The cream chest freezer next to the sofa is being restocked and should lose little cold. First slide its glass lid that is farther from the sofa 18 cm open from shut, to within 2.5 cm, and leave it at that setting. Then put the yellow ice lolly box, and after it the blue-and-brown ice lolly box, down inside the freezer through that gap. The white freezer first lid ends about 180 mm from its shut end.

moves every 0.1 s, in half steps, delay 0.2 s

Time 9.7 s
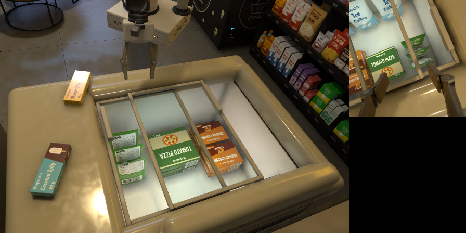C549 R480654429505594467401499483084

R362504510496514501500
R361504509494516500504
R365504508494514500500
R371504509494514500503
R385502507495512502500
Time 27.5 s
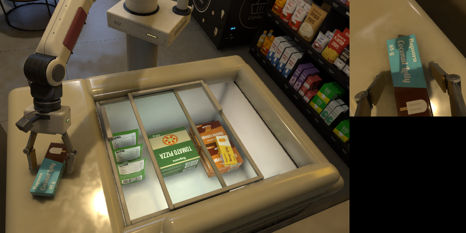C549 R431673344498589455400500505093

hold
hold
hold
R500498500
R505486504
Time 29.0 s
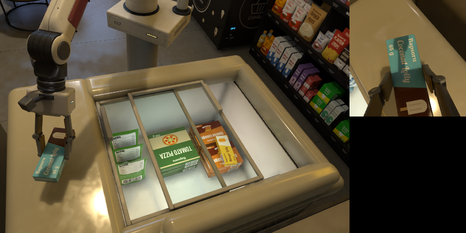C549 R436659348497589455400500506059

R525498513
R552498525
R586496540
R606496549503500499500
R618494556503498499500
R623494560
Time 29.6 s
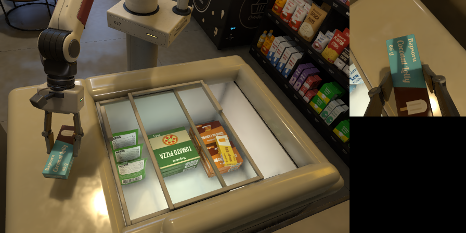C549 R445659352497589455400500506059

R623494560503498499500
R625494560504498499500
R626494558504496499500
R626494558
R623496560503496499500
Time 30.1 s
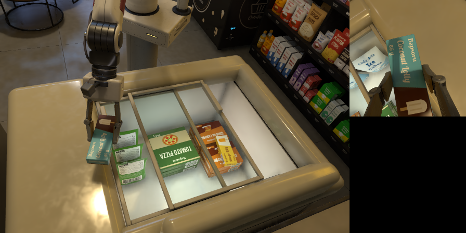C549 R471658365498590456400500505059

R625496560502494501500
R625496560502494501500
R626494558502494501500
R626494558501494498500
R626494558501492498500
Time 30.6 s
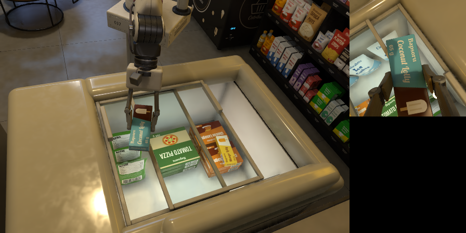C549 R495657376499590457400499501059

R625496560501492498500
R626496558500492500500
R626494558500492500500
R625496560500492500500
R625496560501492498500
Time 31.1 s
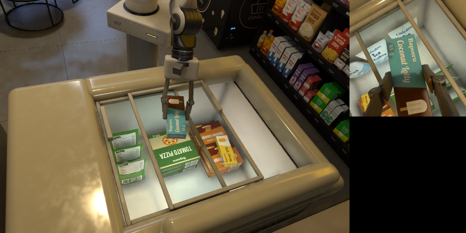C549 R524656390501590457400499496059

R625496560501492498500
R624494558500490500500
R626494558500490500500
R626496558498490499500
R625496560499492497500
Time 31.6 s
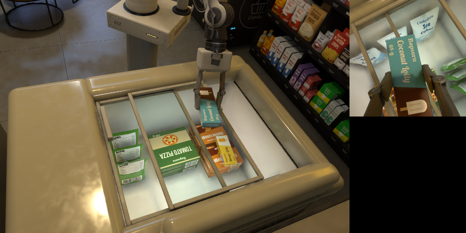C549 R548655401504590457400499491059

R623502560498492499500
R622510557498492499500
R616534555498492499500
R607556550499494497500
R586588540
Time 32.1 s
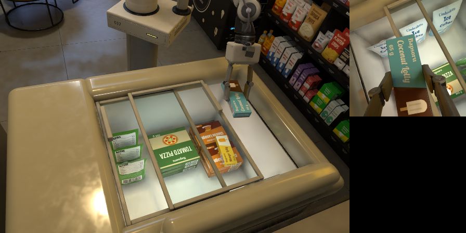C549 R575655413506590456401499485059

R560608528499496497500
R534626517
R516632508
R507636505
R501636503
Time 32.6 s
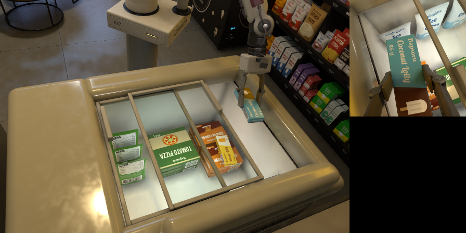C549 R592673421508589455402499482059

R499634502
R498632499
R498628499
R498626499
R498624499
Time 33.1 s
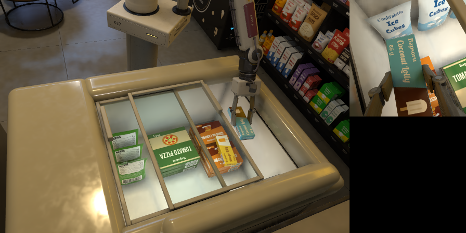C549 R593705422508589456402500481059

R498622499
R499622497
R499618497
R499608497
R500594500
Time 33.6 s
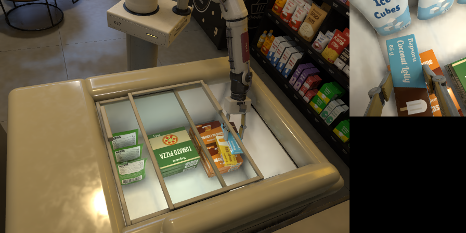C549 R592729422508589456402500481059

R500572500
R502552501
R503530499
hold
hold
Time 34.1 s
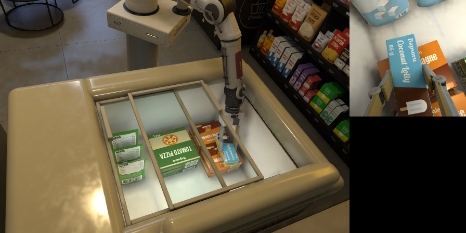C549 R592748422508589455402500481059

R500500500500500500497
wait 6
R500500500500500500517
hold
hold
hold
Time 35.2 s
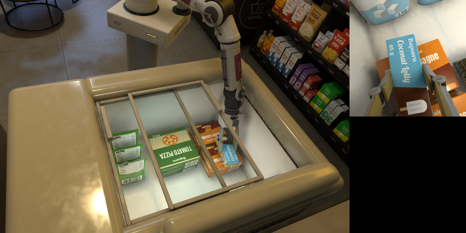C549 R592749421509589455402500481066

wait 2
R500488500
R500468500
R501438498
R500408500
R500384500
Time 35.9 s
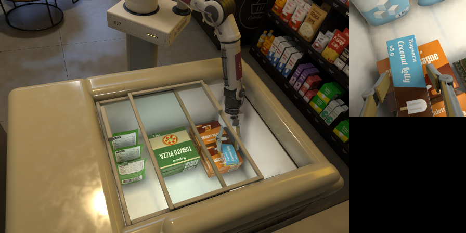C549 R592747421509589455402500481076

R501370503
R501366503
R501364503
R499364502
R499362502
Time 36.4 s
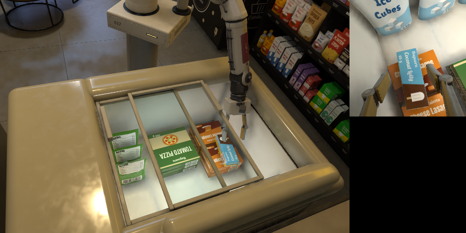C549 R593724421509589455402500481076

R499362502
R499364502
R500364500
R500364500
R497364503
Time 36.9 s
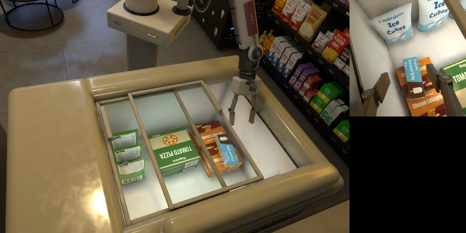C549 R593695422509589455402500481076

R492366505
R481368512500500500507
R463374521
R442386530498500499516
R422404540497500501500
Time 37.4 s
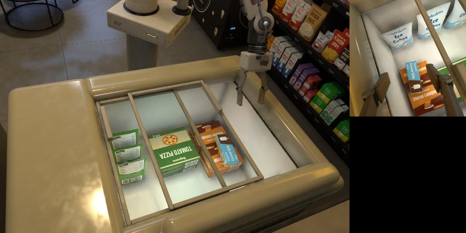C549 R591666422509589455402500481076

R408420548496500501520
R401436551496500501500
R402450552496500501506
R413460545
R431470539497502501500
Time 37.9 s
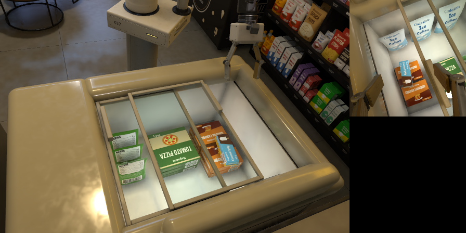C549 R573644432510587452402501480105

R449478528
R466486517
R482492508
R492498504500500500503
hold
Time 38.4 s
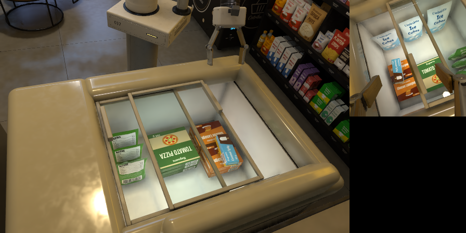C549 R561638438510587451402500481107

hold
hold
hold
hold
hold
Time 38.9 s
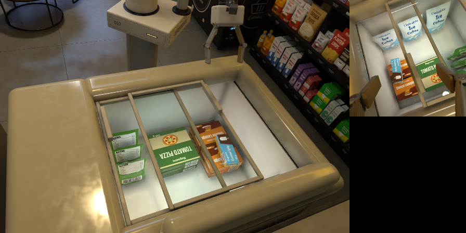C549 R560638439510587451402500481110

hold
hold
hold
hold
hold
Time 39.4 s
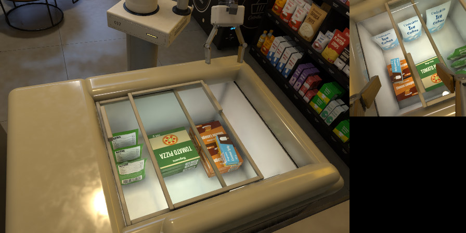C549 R560638439510587451402500481110

hold
hold
hold
hold
hold
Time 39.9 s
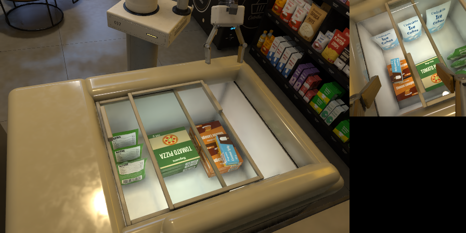C549 R560638439510587451402500481110

done
